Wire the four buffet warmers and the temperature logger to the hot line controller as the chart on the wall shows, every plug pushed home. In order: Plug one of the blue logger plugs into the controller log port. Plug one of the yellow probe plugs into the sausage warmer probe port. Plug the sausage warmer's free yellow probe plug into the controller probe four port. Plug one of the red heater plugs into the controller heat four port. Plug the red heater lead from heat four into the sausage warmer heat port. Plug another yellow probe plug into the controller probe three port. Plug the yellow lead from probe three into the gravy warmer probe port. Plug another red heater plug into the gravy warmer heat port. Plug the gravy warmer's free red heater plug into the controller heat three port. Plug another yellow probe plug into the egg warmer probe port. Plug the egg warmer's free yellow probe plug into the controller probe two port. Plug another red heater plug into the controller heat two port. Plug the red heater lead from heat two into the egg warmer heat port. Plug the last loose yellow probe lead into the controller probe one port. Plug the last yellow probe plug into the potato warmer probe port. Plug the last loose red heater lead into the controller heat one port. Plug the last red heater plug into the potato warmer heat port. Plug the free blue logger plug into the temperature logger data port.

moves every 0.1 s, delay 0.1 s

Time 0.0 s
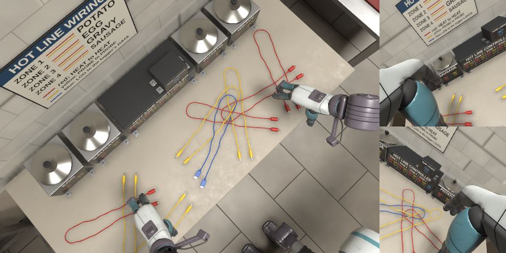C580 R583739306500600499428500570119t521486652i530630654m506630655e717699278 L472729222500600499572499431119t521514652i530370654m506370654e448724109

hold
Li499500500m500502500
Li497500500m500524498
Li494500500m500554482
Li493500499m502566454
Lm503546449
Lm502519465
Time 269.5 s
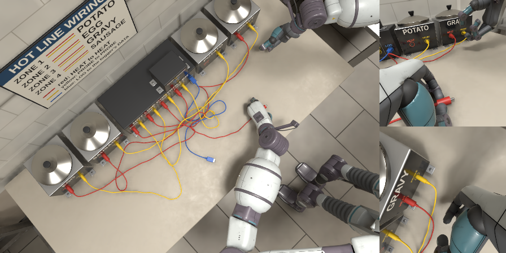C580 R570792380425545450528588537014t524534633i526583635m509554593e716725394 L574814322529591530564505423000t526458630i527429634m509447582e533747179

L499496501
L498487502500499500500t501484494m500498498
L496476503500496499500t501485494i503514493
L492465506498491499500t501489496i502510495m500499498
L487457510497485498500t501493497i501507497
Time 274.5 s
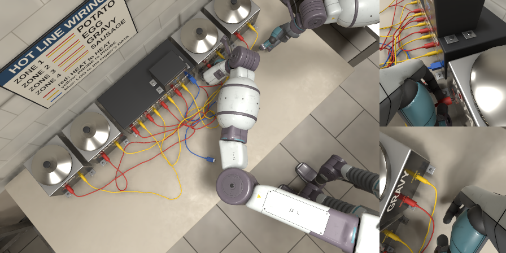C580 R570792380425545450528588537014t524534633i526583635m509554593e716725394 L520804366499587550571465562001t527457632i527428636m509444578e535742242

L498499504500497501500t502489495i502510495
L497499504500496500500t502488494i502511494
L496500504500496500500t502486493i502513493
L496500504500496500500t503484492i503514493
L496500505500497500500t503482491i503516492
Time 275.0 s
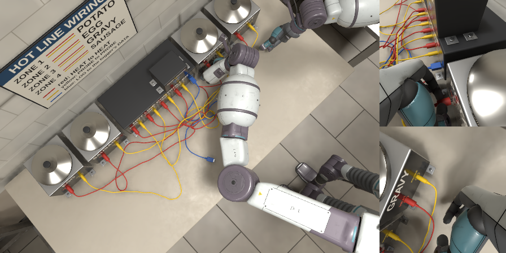C580 R570792380425545450528588537014t524534633i526583635m509554593e716725394 L520804367495587550567466566001t525457632i527428636m509444578e536742245

L495499505500498500500i503517491
L495499505500498500500t504482490
L494499506500498500500
L496499507500498500500i495519487
L496499508t504484492i494517488
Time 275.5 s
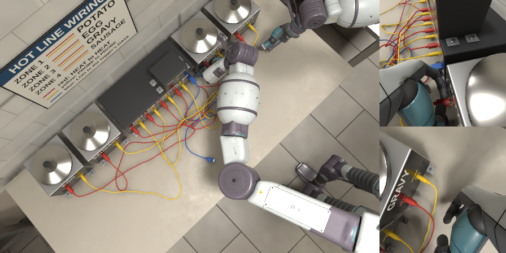C580 R570792380425545450528588537014t524534633i526583635m509554593e716725394 L518804367493587549564466569000t522456632i537429637m509444578e537742247

L496500507
L498501504500500500500
Li504519488
hold
Lt503483492
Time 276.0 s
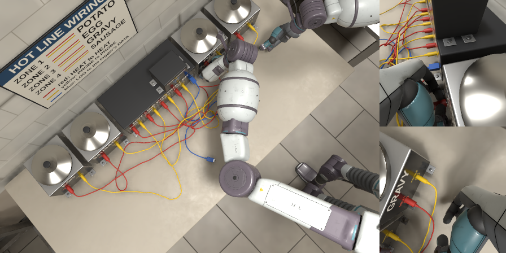C580 R570792380425545450528588537014t524534633i526583635m509554593e716725394 L518803369493587550563466569000t523457632i527428636m509444578e537741249

L498500502t502484492
Lt501492496i501509495
L499500502t500501500i499500500
hold
Lt501501500i500499500
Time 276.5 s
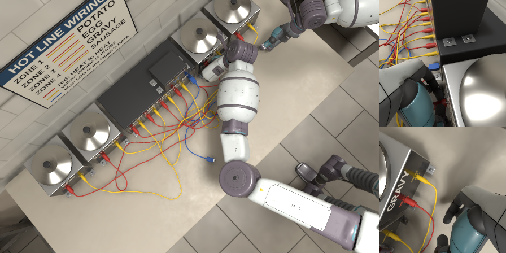C580 R570792380425545450528588537014t524534633i526583635m509554593e716725394 L518803369492586550563466569001t522457632i527428636m509444578e537741249

Lt500502500i500499500
Lt500502500i500498500
Lt500503500i500498500
Lt500501500i500498500
Lt500499500
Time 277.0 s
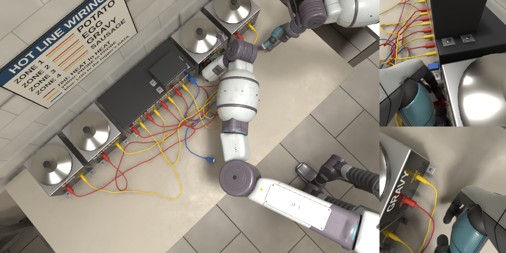C580 R570792380425545450528589537014t524534633i526583635m509554593e716725394 L518804370493586550563466569005t523460632i527425636m509444578e537741249

L501500499
L503500497m500501503
L506501494499499499500t501500500i500500499m500501506
L509501491498498498500m500501506
L511501489498498497500t502501501i500502499m500501509
